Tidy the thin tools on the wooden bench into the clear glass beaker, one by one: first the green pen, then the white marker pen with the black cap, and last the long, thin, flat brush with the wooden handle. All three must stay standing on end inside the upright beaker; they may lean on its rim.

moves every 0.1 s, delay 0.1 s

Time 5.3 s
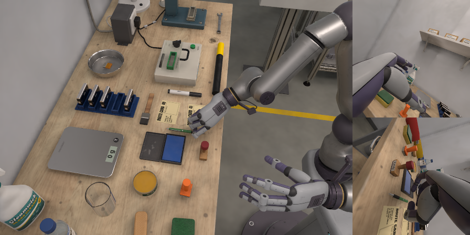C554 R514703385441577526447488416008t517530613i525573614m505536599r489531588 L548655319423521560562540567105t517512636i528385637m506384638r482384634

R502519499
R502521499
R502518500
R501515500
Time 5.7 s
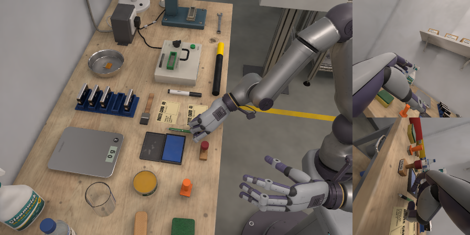C554 R515710385441577526447488416008t517530613i525573614m506536599r489531588 L548655319423521560562540567105t517512636i528385637m505384638r482384634

R500512500
R500511500
R500509500
R500505500
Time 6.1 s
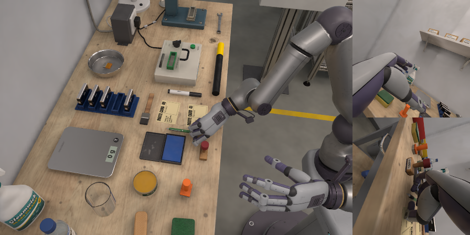C554 R515715385441577526447488416008t517529613i525573614m506536599r489531588 L548655319423521560562540567105t517512636i528385637m505384638r482384634

Rt501500500
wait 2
R500502501
Rt501503500i500498501
R500501500t501505500i500496501
hold
Ri499495500
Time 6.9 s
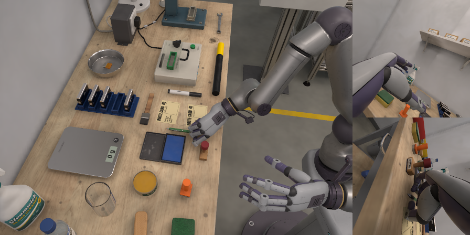C554 R515715385441577526447488416006t517531613i525571614m506536599r489531588 L548655319423521560562540567105t517512636i528385637m505384638r482384634

Rt500502500i499495500
Rt500502500i500495500
Rt500502500i500495500
Rt500503500i499495500
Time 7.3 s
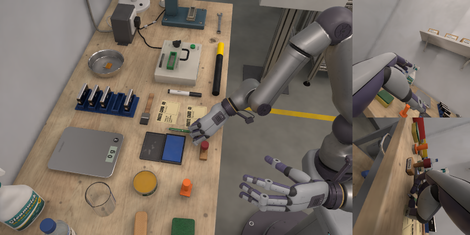C554 R515715385441577526447488416000t517535613i524565614m505536599r489531588 L548655319423521560562540567105t517512636i528385637m506384638r482384634

Rt500503500
Rt500503500i500496501
Rt500503500i499496501
Rt500503500i499496501
